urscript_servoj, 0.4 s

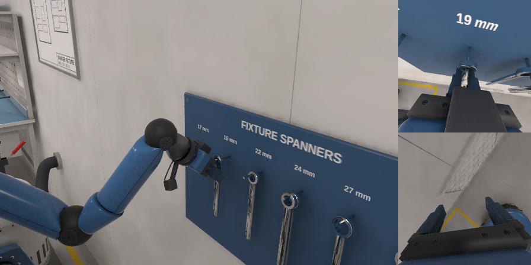R joints 0 0 103 0 -80 -136, 521 -216 896, 39 0 -92, -65 -71 -27, 94. L joints -33 52 92 -24 -100 19, 689 -71 1321, 74 0 -67, 0 -100 0, 17. Torso joints 768. Camera 154 -706 1732, 57 75 -33, 80 -60 0
servoj([0.0001, -0.0016, 1.7907, -0.0001, -1.3922, -2.3663]) # right
rq_move(0) # right
servoj([-0.5750, 0.9056, 1.5983, -0.4213, -1.7367, 0.3344]) # left
rq_move(208) # left
set_torso([0.768])

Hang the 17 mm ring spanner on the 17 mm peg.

servoj([-0.0015, -0.0013, 1.7903, -0.0012, -1.3922, -2.3649]) # right
servoj([-0.5961, 0.8379, 1.7745, -0.4481, -1.8399, 0.2988]) # left
rq_move(253) # left
